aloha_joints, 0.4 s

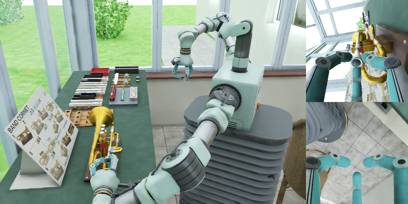R joints 143 47 -125 130 -85 90 -86, 345 -219 218, 0 0 -100, 60 -80 0, 27, tips 0 -22 132, 18 11 133, -19 11 133. L joints 110 93 -147 74 -14 101 43, 372 491 128, 51 -86 3, -29 -20 -94, 21, tips 0 18 146, 16 -10 146, -16 -10 146. Torso joints 260. Base. Camera -122 1114 735, 40 -81 -43, -90 -45 0
[1.913, 1.618, -2.561, 1.295, -0.242, 1.760, 0.745, 0.15, 0.000, 0.018, 0.146, 0.016, -0.010, 0.146, -0.016, -0.010, 0.146, 2.494, 0.815, -2.177, 2.263, -1.483, 1.570, -1.498, 0.19, 0.000, -0.022, 0.132, 0.018, 0.011, 0.133, -0.019, 0.011, 0.133, 0.260, 0.000, 0.000, 0.000]

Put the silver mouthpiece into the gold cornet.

[1.911, 1.616, -2.552, 1.327, -0.222, 1.716, 0.761, 0.04, 0.000, 0.006, 0.141, 0.001, 0.000, 0.138, -0.002, -0.002, 0.138, 2.494, 0.815, -2.177, 2.263, -1.483, 1.570, -1.498, 0.19, 0.000, -0.022, 0.132, 0.018, 0.011, 0.132, -0.019, 0.011, 0.133, 0.260, 0.000, 0.000, 0.000]
